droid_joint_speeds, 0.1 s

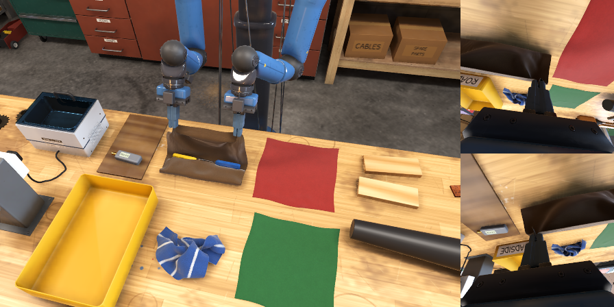R joints -5 2 132 -5 -108 8, 481 -201 1034, 44 -5 -89, 10 100 0, 2. L joints -31 11 120 -12 -107 20, 494 14 1037, 44 -5 -89, 9 100 -1, 2. Torso joints 738. Camera 1181 131 1799, -61 -13 -78, -16 99 -4

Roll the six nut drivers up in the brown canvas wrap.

[0.09, 0.44, -0.41, 0.08, -0.23, -0.05, 1.00, 0.19, 0.44, -0.46, 0.19, -0.19, -0.10, 1.00, 0.000]
